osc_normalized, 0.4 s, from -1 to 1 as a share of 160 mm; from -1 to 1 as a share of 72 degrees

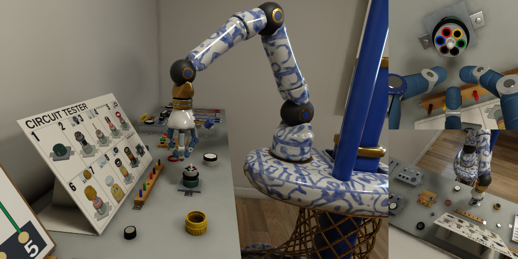R 441 214 105, 0 0 -100, 75 66 0, 17, tips 0 -17 146, 14 8 147, -14 8 146. Base. Camera 301 856 390, 15 -94 -29, -99 -17 3

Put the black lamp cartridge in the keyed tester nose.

[0.465, -0.088, -0.107, -0.004, -0.001, 0.248, 0.74, 0.000, 0.000, 0.000, 0.000, 0.000, 0.000, 0.000, 0.000, 0.000, 0.000, 0.000, 0.000]
